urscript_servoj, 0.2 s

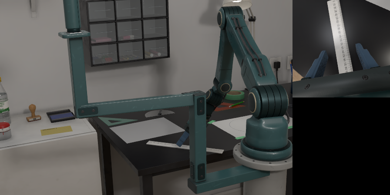R joints 14 53 116 -29 -7 -59, 479 19 32, 39 40 -83, 71 -70 0, 64. Camera -842 674 630, 90 -35 -27, -37 -93 -5
servoj([0.2508, 0.9292, 2.0215, -0.5148, -0.1183, -1.0247])
rq_move(107)

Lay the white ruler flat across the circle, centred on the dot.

servoj([0.2548, 0.9472, 2.0166, -0.5177, -0.1338, -1.0326])
